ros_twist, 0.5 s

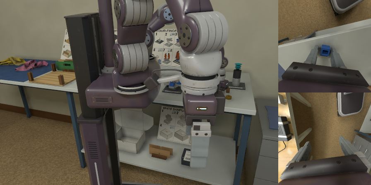R 237 -500 280, 0 0 -100, 0 100 0, 94. L 458 272 19, 0 0 -100, -78 63 0, 42. Base. Camera 181 -876 557, -13 91 -39, 99 12 -5

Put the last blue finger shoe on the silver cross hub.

right_twist: {linear: {x: 0.000, y: 0.000, z: 0.000}, angular: {x: 0.00, y: 0.00, z: 0.00}}
right_gripper: {position: 0.094}
left_twist: {linear: {x: -0.001, y: 0.001, z: -0.001}, angular: {x: 0.00, y: 0.01, z: 0.00}}
left_gripper: {position: 0.015}
cmd_vel: {linear: {x: 0.000, y: 0.000}, angular: {z: 0.000}}
